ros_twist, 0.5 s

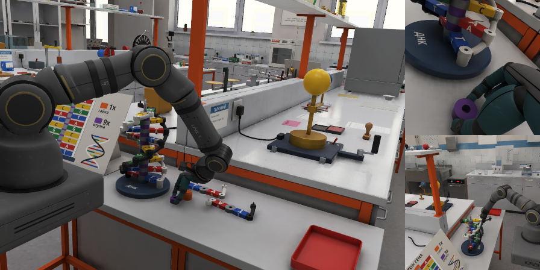R 452 -105 14, -30 30 -91, 70 71 -1, 16, tips 13 19 104, 13 58 106, 6 37 53. Base. Camera -341 -646 487, 83 49 -27, 52 -85 7

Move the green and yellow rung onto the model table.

twist: {linear: {x: 0.032, y: -0.008, z: 0.187}, angular: {x: 0.01, y: 0.01, z: -0.42}}
gripper: {position: 0.025}
thumb: {thumb_x: 0.000, thumb_y: -0.009, thumb_z: 0.000}
index: {index_x: 0.000, index_y: 0.013, index_z: 0.000}
middle: {middle_x: 0.000, middle_y: -0.001, middle_z: 0.016}
cmd_vel: {linear: {x: 0.000, y: 0.000}, angular: {z: 0.000}}
